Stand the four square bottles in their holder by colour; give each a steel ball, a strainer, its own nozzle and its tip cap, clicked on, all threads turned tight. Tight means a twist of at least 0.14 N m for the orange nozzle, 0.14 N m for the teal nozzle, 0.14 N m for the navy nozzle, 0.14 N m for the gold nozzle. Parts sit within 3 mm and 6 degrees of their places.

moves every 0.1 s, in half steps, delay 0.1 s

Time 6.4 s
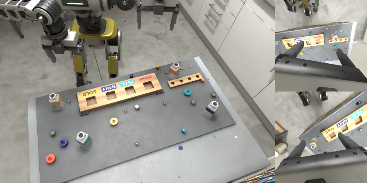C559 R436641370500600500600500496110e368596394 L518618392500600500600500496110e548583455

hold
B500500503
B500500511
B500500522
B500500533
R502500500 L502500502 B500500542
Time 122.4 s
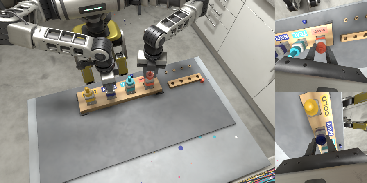C559 R473665356500600500460500592042e402598363 L516665371500600500600500505041e563615425

R500500498500382500500 L500500500502382500500
R500500500500382500500 L500500500500382500500
R498500500500382500500 L500500500500382500500
R500500500500382500500 L500500500500382500500e498486502
R500500500500382498500 L500500500500382500500
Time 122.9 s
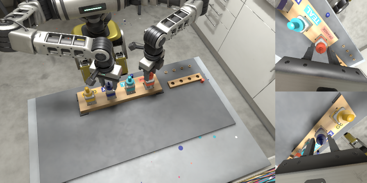C559 R473664356500600500400500506042e401603361 L516665371500600500542500591042e563613426

R500502500500380498500 L500500500500382500500
R500500500500380500500 L500500500500380500500
R500500500500382500500e500510498 L500500498500380500500e496484499
R500500500500382500500 L500500500500382500500
R500500500500382498500 L500498500500382500500
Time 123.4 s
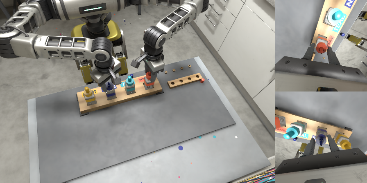C559 R473664356500600500440500420042e401607360 L516665370500600500447500585042e562610426

R500502500500382498500 L500500500500382500500
R500500500498382500500 L500500500500382500500
R500500500498380500500 L500500500500382500500e496484501
R500500500500380500500 L500500500500380500500
R500502500502382500500 L498500500500380500500
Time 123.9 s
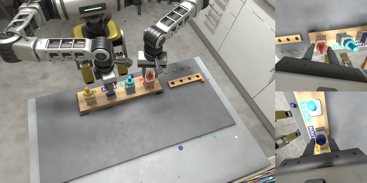C559 R473665356500600500544500410042e401611359 L516665370500600500400500492042e562607426

R500500500500382500500 L500500500500382500500
R500500500500382500500 L500500500500382500500e495484503
R500500500500382498500e498502500 L500500500500382500500
R500500500500382498500 L500500500500382500500
R500498500500388500500 L500500500500388500500
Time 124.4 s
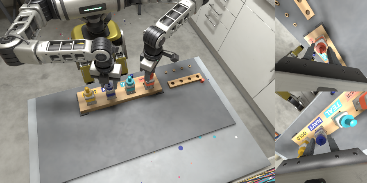C559 R473665356500600500600500509042e400614358 L516665370500600500472500404042e560603427

R500500500500420500500 L500500500500420500500
R500500500500456500483 L500500500500456500483
R500502500500482500500 L500500500500482500500
hold
hold
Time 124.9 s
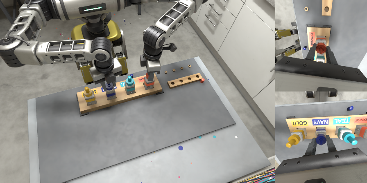C559 R473664356500600500588500548032e401615358 L516665370500600500513500401032e560602427

R500500500500510500500 L500500500500510500500
R500502500500550500490 L500500500500550500490
R500502500500594500500 L500500500500594500500e502508498
R500502500500616502500 L500500502500616500500
R500502500500620502500 L500500502500620500500
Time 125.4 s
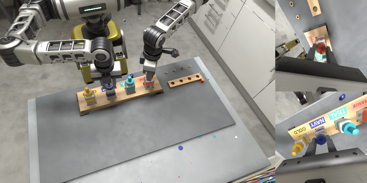C559 R473665356500600500600500492032e401614358 L515665370500600499456499410032e561603427

R500502500500622500500 L502500500502622500500
R500502500500622500500 L502502500502622498500e501510496
R500502500500620500500 L500502500500620498500
R500502500500620500500e499482504 L500500500500620498500
R500502500500622500500 L502500500500622500500
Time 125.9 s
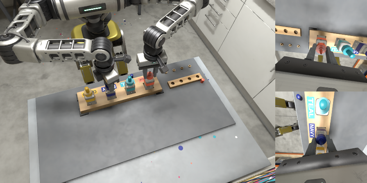C559 R472665356500600500536500407032e400611359 L515665370500600500400500500032e561607426

R500502500500622500500 L502500500500622500500
R502502500500620500500 L502502500500620498500e502508498
R502502500500620500500 L502502500500620498500
R502502500500622500500 L500500500500622500500
R502502500500622500500 L502500500500622500500
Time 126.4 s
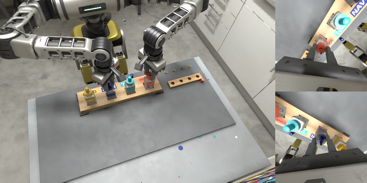C559 R472665356500600500432499427032e401607360 L515665371499600500457500590032e562611426

R500502498500620500500 L502500500500620500500e500508498
R500502498500620498500 L502502500500620498500
R500502498500622500500e500478508 L500502500500620498500
R502502500500622500500 L500502500500622498500
R502502500500620500500 L500500500500622500500e500506498
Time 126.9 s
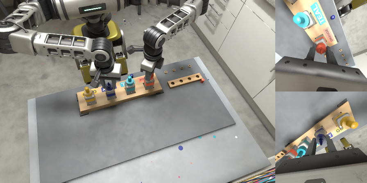C559 R472665356500600500404499530032e401602362 L515665370500600500562500579032e562614425

R500502498500620500500 L500500500500622500500
R500502498500622500500 L500500500500620500500
R500502498500614500500 L500502500500612500500e500502500
R500500500498572500500 L500500500502572500500
R500500500498526500500 L500500500
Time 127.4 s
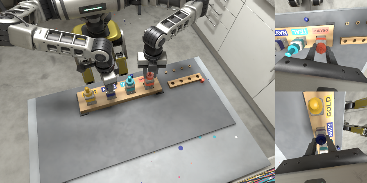C559 R473665356500600501468499595032e402598363 L515665370500600499600500496032e563615425

hold
L500500500500500500500
R500500498500492500510 L500500500500492500510
R500500498500452500500 L500500500500452500500
R500500500500406500500 L500500500500408500500
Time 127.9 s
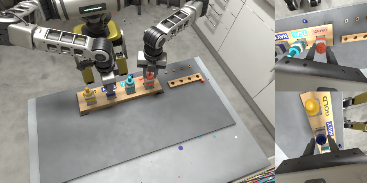C559 R473665356500600500459500591042e402598363 L516665370500600500600500506042e563615425

R500500500500386500500 L500500500500386500500
R500502500500382498500 L500500500500382500500
R500500500500382498500 L500500500500382500500e498486502
R500500500498380500500 L500500500502382500500
R500500500498380500500 L500500500500380500500
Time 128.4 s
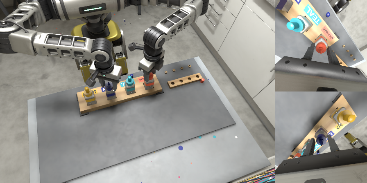C559 R473665356500600500400500506042e401604361 L515665370500600500542500591042e562612425

R500500500500382500500e499512496 L500500500500380500500
R500502500500382500500 L500500500500382500500
R500500500500382500500 L500500500500382500500
R500500502500382500500 L500500500500382500500e499488504
R500500500500382498500 L500500500500382500500
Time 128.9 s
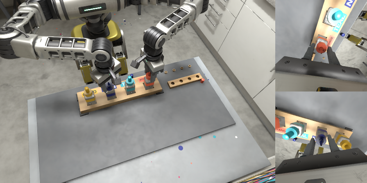C559 R473665356500600500449500414042e401608360 L516665370500600500438500579042e562610426

R500500500500380498500 L500500500500382500500
R500500500500380500500 L500500500500380500500
R500500500500382500500e502506498 L500500500500380500500e497484503
R500502500500382500500 L500500500500382500500
R500500500500382500500 L500500500500382500500
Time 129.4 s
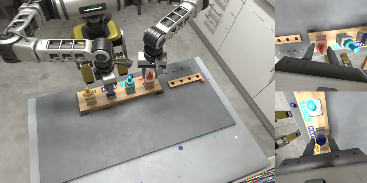C559 R473665356500600500554500416042e401612359 L516665370500600500402500481042e561607426

R500500500500382500500 L500500500500382500500
R500500500500382498500 L500500500500382500500e494482501
R500500500500382500500 L500500500500382500500
R500500500500380500500 L500500500500380500500
R502500500500386500500 L500500500500388500500
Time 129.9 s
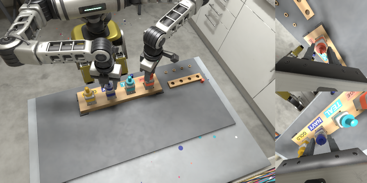C559 R473665356500600500600500509042e401615358 L516665370500600500473500404042e560603427

R500500500500420500500 L500498500500420500500
R498500500500458500483 L500500500500456500483
R500500500500484500500
L500500500500496500500
hold
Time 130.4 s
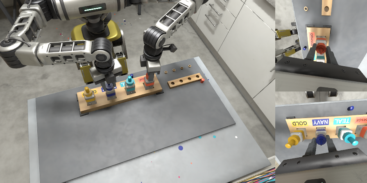C559 R473665356500600500588500547032e401616358 L516665370500600500512500401032e560602427

R500500500500508500500 L500500500500508500500
R500500500500550500490e498490502 L500500500500550500500
R500500500500594500500 L500500500500596500490
R500500500500616500500 L500500502500616500500e502510498
R500500500500620500500 L500500502502620500500
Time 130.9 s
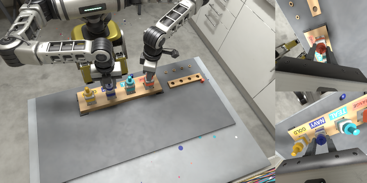C559 R473665356500600500600500503032e401615358 L516665370500600499466499406032e561604427

R500500500500622500500 L500500502502622500500
R500500500500622500500 L500502502500622500500
R500500500500620500500 L500502500500620500500e502508498
R500500500500620500500 L500500500500620498500
R500500500500622500500e499482504 L500500500500620498500
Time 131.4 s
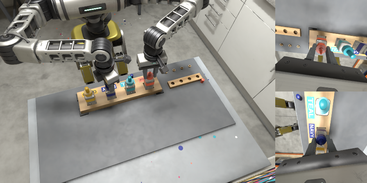C559 R473665356500600500546500411032e400613359 L515665370500600500401499489032e561607426

R500500500500622500500 L502500500500622500500
R500500500500620500500 L502500500500622500500
R502500500500620500500 L502500500500620498500
R502500500500622500500 L502502500500620498500e500506498
R502500500500622500500 L502502500500622500500
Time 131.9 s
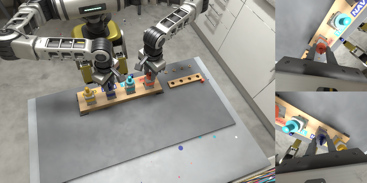C559 R472665356500600500432500427032e401608360 L515665370500600500456500590032e562611426

R500500500500620500500e501478506 L500500500500622500500
R502500500500620500500 L500500500500620500500
R502500500500622500500 L500502500500620500500
R500500500500622500500 L502502500500622500500e500506498
R500500500500620498500 L502500500500622500500
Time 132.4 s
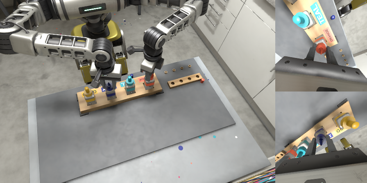C559 R472666356499600500404499530032e401603361 L515666370499600500562500578032e563614425

R500500500500620498500 L500502500500620500500
R502500500500622500500 L500502500500620498500
R502500498500612500500 L500502500500614498500e498502498
R502500498500570500500 L500500500500572500500
R500500498500528500500 L502500500500526500500
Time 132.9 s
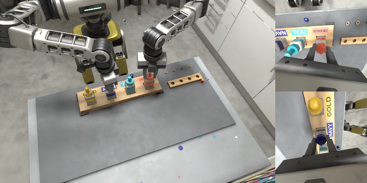C559 R473666356500600500470500595032e402599363 L515666370500600500600500493032e563615425

hold
R500500500
R500500500498490500510 L500500500500492500510
R500500500498450500500 L500500500500452500500
R500500500500408498500 L500500500500408500500
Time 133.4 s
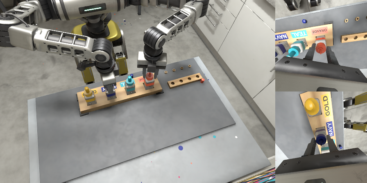C559 R473666356500600500466500594042e402599363 L516666370500600500600500498042e563615425

R500500500502386500500 L500500500500386500500
R500500500500382500500e499514494 L500500500500382500500e498488502
R500502500500382500500 L500500500502380500500
R500500500500382498500 L500500500502380500500
R500500500500380498500 L500500500500382500500
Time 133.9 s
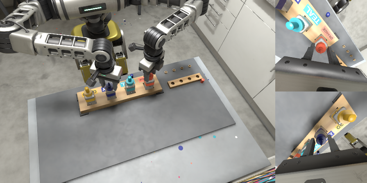C559 R473666356500600501400500507042e401604361 L516666370500600500542500591042e562613425

R500500500498380500500 L500500500500382500500e498488502
R500500500498382500500 L500500500500382500500
R500500500500382500500 L500500500500382500500
R500500500500382500500 L500500500500380500500
R500500500500382500500 L500500500500380500500e498486502
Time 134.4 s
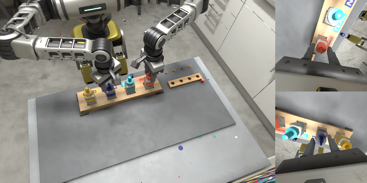C559 R473666356500600500449500414042e401609359 L516666370500600500438500579042e562611426

R500500500500382500500 L500500500500382500500
R500502500500382500500 L498500500500382500500
R500500500500380498500e500508498 L500500500500382500500
R500500500500380500500 L500500500500382500500
R500500500500382500500 L500500500500382500500e495480503
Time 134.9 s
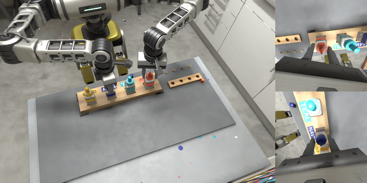C559 R473666356500600500544500410042e401612359 L516666370500600500400500492042e562608426

R500500500500382500500 L500500500500382500500
R500500500500382500500 L500498500500380500500
R500500500500382500500 L500500502500380500500
R500500500500380500500 L500500500500382500500
R500500500500388500500 L500500500500388500500
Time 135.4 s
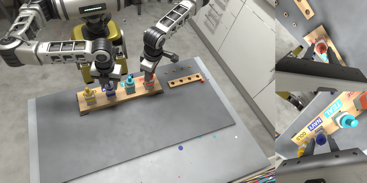C559 R473666356500600500600500509042e401616358 L516666371500600499473499404042e561604427

R500500500500420500500 L500500500502420500500e494488499
R500500500500458500482 L500500500500458500482
R500500500500484500500 L500500500500484500500
hold
hold
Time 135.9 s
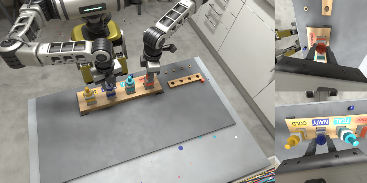C559 R473666356500600500588500547032e401617358 L516666371500600500512500401032e560602427

R500500500500508500500 L500500500500508500500
R500500500500550500490e498490502 L500500500500550500500
R500502500500594500500 L500500500500594500500
R500502500500616500500 L500502500500616500500
R500502500500620500500 L500502500500620500500e504512499
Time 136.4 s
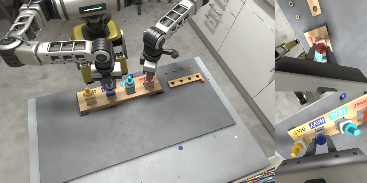C559 R473666356500600500600500503032e401615358 L516666370500600500466500406032e561604427

R500500500500620500500 L500500500500620500500
R500500500500620500500 L500502502500620500500
R500500500500622500500 L500502502500622500500
R500502500500622500500e499484504 L500502502502622498500e501508496
R500502500500622500500 L502502500502620498500
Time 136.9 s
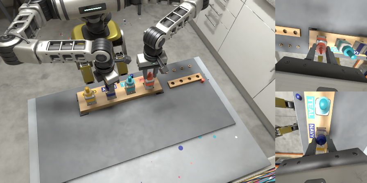C559 R473666356500600500546500411032e400613359 L515666370500600499401500489032e562608426

R500500500500620500500 L502502500500620500500
R500500500500620500500 L502502500500622500500
R500500500500622500500 L500502500500622500500e500508498
R500500500500622500500 L500502500500620498500
R502502500500620500500e503482505 L502502500500620498500
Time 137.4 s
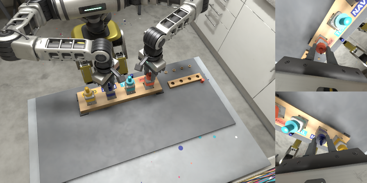C559 R472666356500600500432500427032e400609360 L515666370500600500456500590032e562611426

R502502500502620500500 L502502500500622500500
R502500500502620500500 L502502500500622500500
R500500500500622500500 L502502500500620498500
R500500500500622500500 L500502500500620498500e500506498
R500500498500622500500 L502502500502622498500
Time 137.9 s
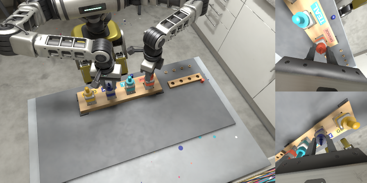C559 R472666356500600500402500518032e401605361 L515666370500600499552501585032e563614425

R502500498500622500490 L500500500502624500500
R502500500500624500490e506474509 L500500500500624500500e498504500
R502500500500616500490 L500500502500616500500
R500500500500574500500 L502500500500574500500
hold
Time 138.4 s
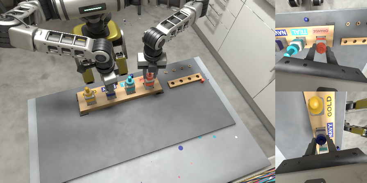C559 R473666356500600500469500595033e402599363 L515666370499600500600501494033e563616425

R500500498500508500500
L500500500500502498500
hold
hold
hold
R500500500500502500514 L502500500500502500514
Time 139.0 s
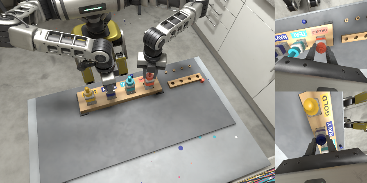C559 R473666356500600500471500596032e402599363 L515666370500600500600500492032e563616425

hold
hold
hold
R500492500 L498494500
R500476500 L498482500
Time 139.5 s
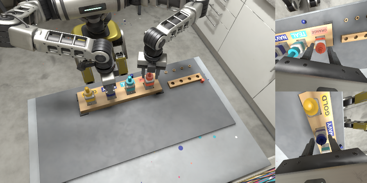C559 R473666356500600500472500596046e402598363 L516666370500600500600500491046e563615425

R500460500 L502460500500492500500
R500446500500498500500 L508436502500480500500
R508448512500486502500 L518428504500456500500
R518464530497466505500 L532436505500426500500
R532486550496444507500 L552456507500402500486e512476531
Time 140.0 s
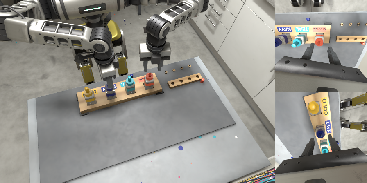C559 R474654359499600499461500592046e404594365 L519651371500600500597500524046e563609427

R543506566494426509500 L572478509500392500500e519484543
R549522576492418509486 L581500511500390500500
R551536576490414508500 L585516514500390500500
R548548572491414506500 L585528512500390500500
R545556565491416504500 L585536512500390500500
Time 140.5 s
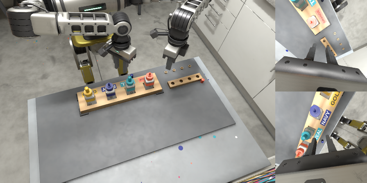C559 R487661378495599489409500541032e420595369 L540651374500600500531500595032e569610439

R541564556489416502500 L581542511500388500500e516516538
R534574544488416499500 L579546511502388500500e513514534
R522568529490428498500 L578546510500390500500
R513548515494448499500 L578550510500390498500
R505528505496470499500 L575552512500390500500
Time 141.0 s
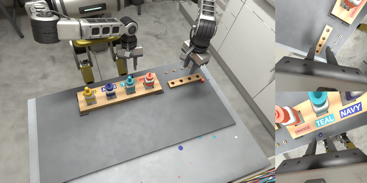C559 R494677388505598479403500478032e429602370 L560662377499600500442500581032e572614447

R500512500498488500500 L575552512500390500500
R500502498 L571552511500390498500
L565552510500390498500e503510507
L554542507500406500500
L536526504498432500500
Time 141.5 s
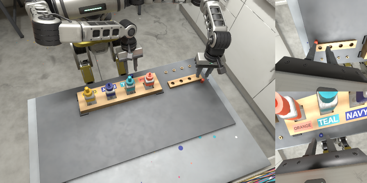C559 R495679388507597479405500469032e429604370 L579676380500600500400500493032e574619451

L518516502498460500500
L508506502500482498500
L502500500
hold
hold
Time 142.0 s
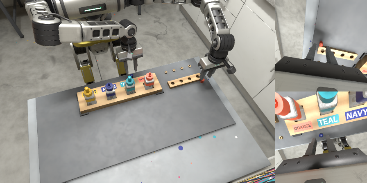C559 R495679388507597479405500469032e429604370 L583679380500600500405500468032e574620452

hold
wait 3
R500514498 L500512500
R501528494 L500528498
R504536493500498500500 L500538498
R502534490 L500536498
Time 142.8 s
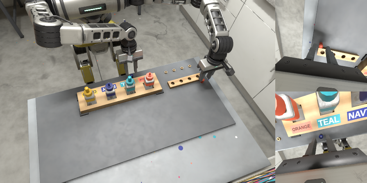C559 R495684387507597479405500468032e430606369 L583684380500600500405500468032e574622451

R501526494 L500526500
R501516496 L500516500
hold
R500502500 L500502500
R500500500500500500476 L500500500500500502476
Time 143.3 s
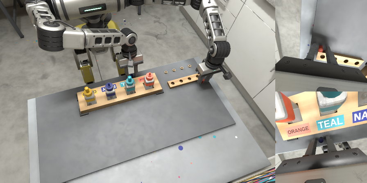C559 R495688386507597479405500468032e431609369 L583688380500600500405500468032e574623451

hold
hold
hold
R500496500 L500498500
R500482500 L498482502
R498460498 L492462500
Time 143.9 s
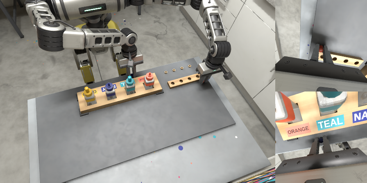C559 R495687386507598479405500468014e430608369 L583687380499600500405499468014e574622451

R490430488e475456501 L470442496
R480408477e458448497 L445430490
R468406460 L421430487
R458416446 L409440487
R449428432 L403448485
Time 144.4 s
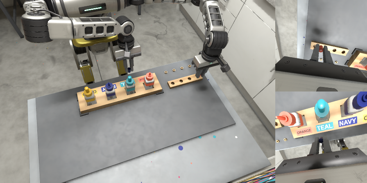C559 R490667380507597479405500468014e418597367 L569671378500600499405500468014e573617449

R442440426 L399454485500500500500e488468471
R439454422 L395458484e484468462
R441464424 L395462484
R456476439 L395464484
R470486461 L395466484
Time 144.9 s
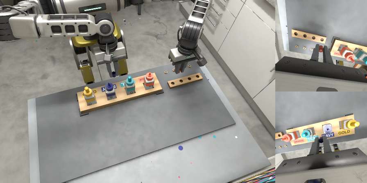C559 R475653360507598479405500468014e399595364 L542659374500600499405500468014e569610439

R485494483 L397468484
L403472485
L425480488e470474461
L451488491
L477494495
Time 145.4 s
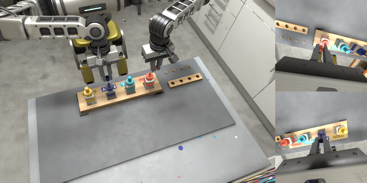C559 R472652357507597479405500468014e397595364 L519652370501600500405500468014e562604428

R500502500
hold
hold
hold
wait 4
R501514496 L500516500
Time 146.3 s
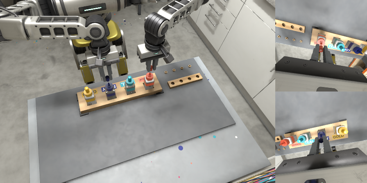C559 R472652357507597479405500468014e397595364 L516652370500600500405500468014e560603426

R503528495 L500530500
R503536495 L500536498
R500534498 L500534498
R500526500500500498500 L500526500
R500514500 L498514500
